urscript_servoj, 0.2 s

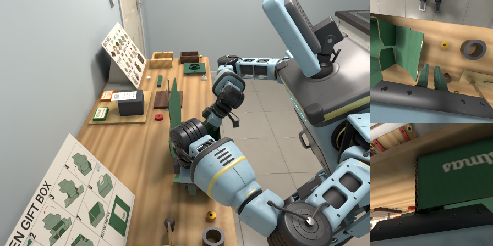R joints 106 42 -86 133 44 -96 93, 480 -159 29, 59 -6 -80, 11 99 0, 10. L joints 115 45 -72 99 96 -100 48, 518 222 110, -3 -15 -99, 10 98 -15, 14. Torso joints 387. Base. Camera 521 814 729, 1 -83 -56, -100 1 -4
servoj([1.8532, 0.7353, -1.4973, 2.3177, 0.7711, -1.6787, 1.6285]) # right
rq_move(233) # right
servoj([2.0032, 0.7939, -1.2535, 1.7198, 1.6798, -1.7435, 0.8376]) # left
rq_move(222) # left
set_torso([0.387])
set_base([0.000, 0.000, 0.0000])

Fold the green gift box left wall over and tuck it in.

servoj([1.8294, 0.7300, -1.5389, 2.3228, 0.6791, -1.6771, 1.6536]) # right
rq_move(236) # right
servoj([1.9550, 0.8111, -1.2954, 1.7383, 1.6379, -1.6750, 0.8235]) # left
